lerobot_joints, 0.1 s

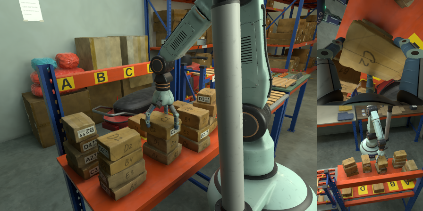R joints -11 -5 132 -3 44 8, 294 58 176, 0 -1 -100, 100 10 0, 122, tips 0 -69 147, 59 33 147, -61 34 147. Torso joints 239. Base. Camera -238 573 545, 68 -63 -37, -68 -73 -2
{"j1.pos": -11.1, "j2.pos": -4.6, "j3.pos": 132.0, "j4.pos": -3.1, "j5.pos": 43.6, "j6.pos": 7.5, "grip.pos": 86, "thumb_x.pos": 0.0, "thumb_y.pos": -68.7, "thumb_z.pos": 147.3, "index_x.pos": 59.5, "index_y.pos": 33.4, "index_z.pos": 147.0, "middle_x.pos": -61.0, "middle_y.pos": 34.2, "middle_z.pos": 147.1, "t1.pos": 239.1, "forward.pos": 0.0, "left.pos": 0.0, "turn_left.pos": 0.0}

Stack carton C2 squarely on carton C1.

{"j1.pos": -10.1, "j2.pos": -4.4, "j3.pos": 130.0, "j4.pos": -2.7, "j5.pos": 45.3, "j6.pos": 6.2, "grip.pos": 75, "thumb_x.pos": 0.0, "thumb_y.pos": -61.6, "thumb_z.pos": 148.1, "index_x.pos": 47.1, "index_y.pos": 27.0, "index_z.pos": 148.9, "middle_x.pos": -48.6, "middle_y.pos": 28.6, "middle_z.pos": 148.9, "t1.pos": 239.1, "forward.pos": 0.0, "left.pos": -0.1, "turn_left.pos": 0.0}
